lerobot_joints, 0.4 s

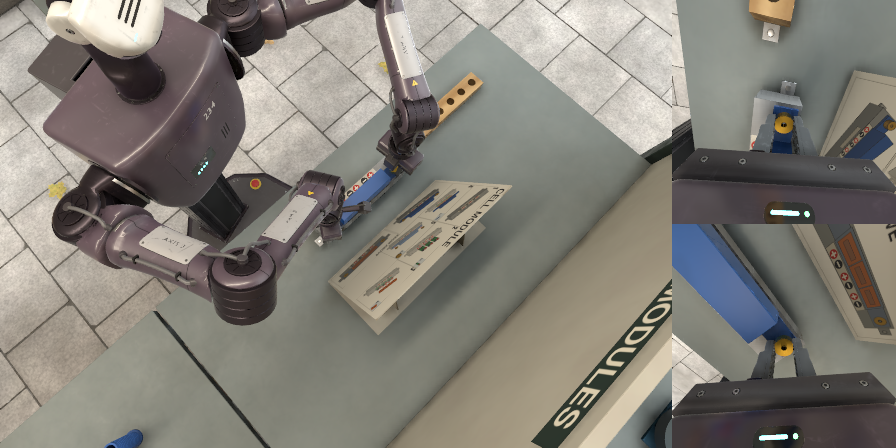R joints 105 -2 -125 102 -53 8 -28, 371 37 891, 0 0 -100, 65 -76 0, 23. L joints 86 56 -105 103 -73 -6 35, 447 270 890, 0 0 -100, 98 -20 0, 23. Torso joints 777. Base. Camera 520 -192 1976, -12 22 -97, 88 48 0
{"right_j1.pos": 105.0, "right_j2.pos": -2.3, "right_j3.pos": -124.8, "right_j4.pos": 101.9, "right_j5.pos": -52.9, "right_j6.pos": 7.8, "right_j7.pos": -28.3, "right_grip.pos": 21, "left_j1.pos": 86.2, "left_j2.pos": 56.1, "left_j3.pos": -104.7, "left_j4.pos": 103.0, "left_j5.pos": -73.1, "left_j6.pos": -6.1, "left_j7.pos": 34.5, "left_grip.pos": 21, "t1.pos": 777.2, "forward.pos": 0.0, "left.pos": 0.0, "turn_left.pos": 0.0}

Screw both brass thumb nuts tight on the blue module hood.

{"right_j1.pos": 99.1, "right_j2.pos": 1.4, "right_j3.pos": -118.7, "right_j4.pos": 100.7, "right_j5.pos": -60.5, "right_j6.pos": 3.9, "right_j7.pos": 15.9, "right_grip.pos": 0, "left_j1.pos": 91.0, "left_j2.pos": 55.1, "left_j3.pos": -111.0, "left_j4.pos": 103.5, "left_j5.pos": -70.4, "left_j6.pos": -4.2, "left_j7.pos": -10.4, "left_grip.pos": 0, "t1.pos": 776.7, "forward.pos": -0.1, "left.pos": 0.0, "turn_left.pos": 0.0}
